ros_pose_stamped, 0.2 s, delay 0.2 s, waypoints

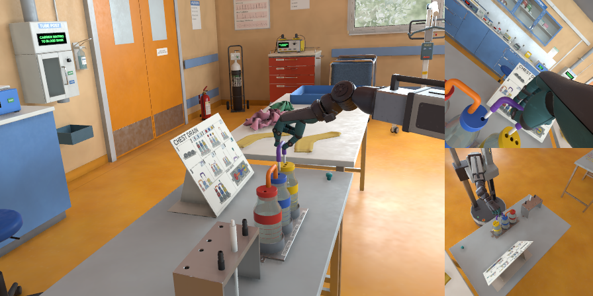R 744 -80 1024, 36 9 -93, 90 22 37, 9, tips 16 40 122, 21 64 123, 3 63 125, -8 32 79, -18 32 70. Base. Camera 228 927 1374, 57 -77 -30, -82 -58 -6
pose: {position: {x: 0.7443, y: -0.0800, z: 1.0242}, orientation: {x: 0.607, y: 0.772, z: 0.150, w: 0.116}}
gripper: {position: 0.0086}
thumb: {thumb_x: 0.0158, thumb_y: 0.0398, thumb_z: 0.1215}
index: {index_x: 0.0213, index_y: 0.0636, index_z: 0.1229}
middle: {middle_x: 0.0030, middle_y: 0.0633, middle_z: 0.1249}
ring: {ring_x: -0.0084, ring_y: 0.0318, ring_z: 0.0786}
little: {little_x: -0.0179, little_y: 0.0324, little_z: 0.0703}
base: {forward: 0.0000, left: 0.0000, turn_left: 0.000}

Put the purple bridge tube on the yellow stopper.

pose: {position: {x: 0.7446, y: -0.0782, z: 1.0206}, orientation: {x: 0.606, y: 0.772, z: 0.150, w: 0.119}}
gripper: {position: 0.0000}
thumb: {thumb_x: 0.0155, thumb_y: 0.0497, thumb_z: 0.1177}
index: {index_x: 0.0211, index_y: 0.0592, index_z: 0.1222}
middle: {middle_x: 0.0034, middle_y: 0.0584, middle_z: 0.1233}
ring: {ring_x: -0.0083, ring_y: 0.0316, ring_z: 0.0782}
little: {little_x: -0.0176, little_y: 0.0321, little_z: 0.0696}
base: {forward: -0.0003, left: 0.0001, turn_left: 0.000}
